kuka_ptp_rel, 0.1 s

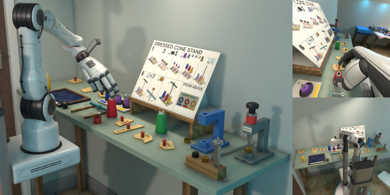R joints -36 -9 128 -72 97 131, 452 54 934, 42 -9 -90, -20 -98 1, 55, tips 21 28 176, 33 104 178, 9 104 178, -14 58 94, -30 55 84. Torso joints 376. Base. Camera -618 -1506 1490, 61 74 -30, 77 -64 0

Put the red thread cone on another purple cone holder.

PTP_REL {A1 0.13, A2 0.86, A3 0.64, A4 0.41, A5 -1.55, A6 1.60}
GRIP(55.2)
